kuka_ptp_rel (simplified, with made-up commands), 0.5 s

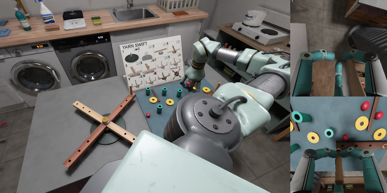R joints 99 122 -108 99 -126 97 -71, 117 -672 102, 0 0 -100, -94 -33 0, 7, tips 0 -11 132, 11 6 132, -10 6 132. L joints 120 64 -105 122 -111 114 -70, 382 318 295, 0 0 -100, 3 -100 0, 22, tips 0 19 133, 17 -10 133, -16 -9 133. Torso joints 448. Base. Head -61 47. Camera 62 -71 633, 33 -59 -73, -87 -49 0

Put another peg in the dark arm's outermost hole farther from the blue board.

R: PTP_REL {A1 4.06, A2 -8.28, A3 -5.45, A4 14.12, A5 -3.31, A6 1.67, A7 22.05}
R: GRIP(0.0)
L: PTP_REL {A1 0.08, A2 0.00, A3 0.02, A4 0.01, A5 0.03, A6 0.07, A7 -0.02}
L: GRIP(22.4)
